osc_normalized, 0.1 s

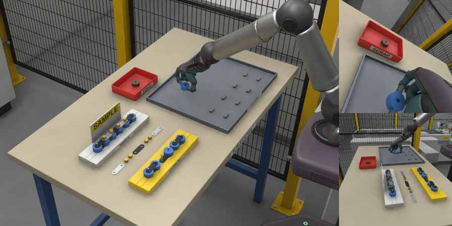R 620 -22 65, 0 0 -100, 92 -39 0, 16, tips 17 25 107, 18 68 108, 6 44 63, -11 43 56, -22 42 51. Camera -27 1287 1125, 37 -68 -63, -88 -48 0

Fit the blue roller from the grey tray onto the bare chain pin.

[-0.037, 0.136, 0.008, -0.008, -0.006, 0.036, 0.97, 0.000, 0.000, 0.000, 0.000, 0.000, 0.000, 0.000, 0.000, 0.000, 0.000, 0.000, 0.000, 0.000, 0.000, 0.000]
